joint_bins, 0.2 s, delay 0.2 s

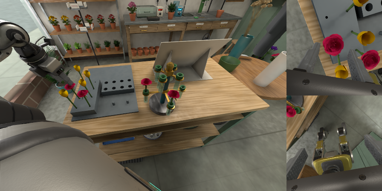R joints 144 30 -104 101 -42 97 -112, 327 -96 422, 0 0 -100, 0 -100 0, 110. L joints 112 122 -97 118 -96 93 6, 241 530 183, 21 4 -98, 17 -98 0, 53. Torso joints 473. Base. Head 30 48. Camera 108 39 484, 58 33 -74, 50 -87 0

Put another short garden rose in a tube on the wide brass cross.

128 128 128 128 128 128 128 255 131 129 116 126 123 120 128 116 128 128 128 128 128 128
